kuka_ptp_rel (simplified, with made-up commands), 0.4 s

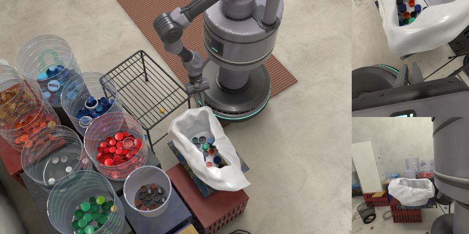R joints 7 103 104 127 44 -57, 276 77 374, 11 40 -91, 96 -27 0, 14. Torso joints 20. Camera 875 903 2199, -22 -41 -89, -83 56 -5

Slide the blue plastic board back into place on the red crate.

PTP_REL {A1 -2.03, A2 8.40, A3 -9.96, A4 -2.89, A5 1.61, A6 3.78}
